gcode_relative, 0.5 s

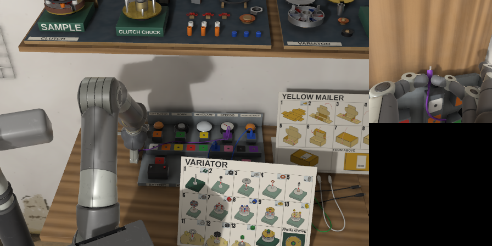R 622 -274 893, 34 -9 -94, 83 -43 34, 4, tips 0 -16 158, 30 107 170, 0 11 160, -30 107 170. Base. Camera -694 62 2160, 71 -29 -64, -40 -92 -2

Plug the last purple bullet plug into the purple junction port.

G91 G1 X-14.1 Y-55.1 Z63.4 A-11.9 B-2.4 C-4.5 S0.0
M100 (thumb) 0.0 2.4 -1.6
M100 (index) 0.0 1.6 -0.7
M100 (middle) 0.0 -4.9 -2.5
M100 (ring) 0.0 0.2 -1.0
